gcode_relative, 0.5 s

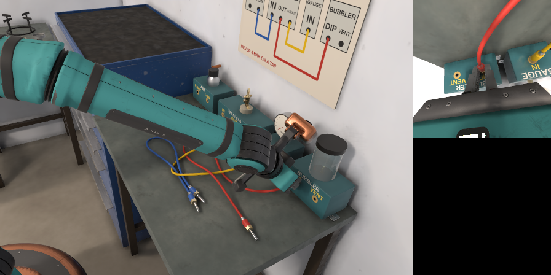R 771 -348 50, 69 -10 -72, 14 99 0, 13. Camera 232 -662 606, 51 62 -59, 79 -61 4

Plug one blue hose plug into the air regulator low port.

G91 G1 X-0.1 Y0.6 Z-0.5 A-0.1 B-0.1 C0.0 S32.5
